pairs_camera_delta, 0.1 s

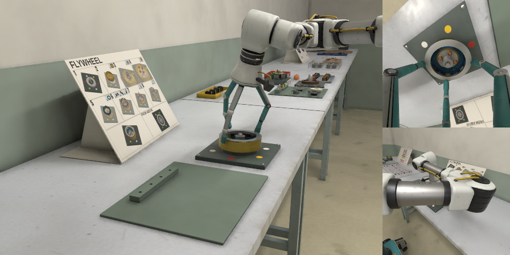R 120 2 1114, -16 86 49, -98 -10 -15, 94, tips 0 -67 200, 65 38 199, -15 9 199. Base. Camera 356, 0 -96 -26

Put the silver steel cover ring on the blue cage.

position x=+1 y=+0 z=+1 rotation rx=+0.2 ry=-0.1 rz=-0.2 grip=-15 thumb thumb_x=+0 thumb_y=+5 thumb_z=+0 index index_x=-6 index_y=-7 index_z=+1 middle middle_x=+0 middle_y=+0 middle_z=+0 | base forward=+0 left=+0 turn_left=+0.0
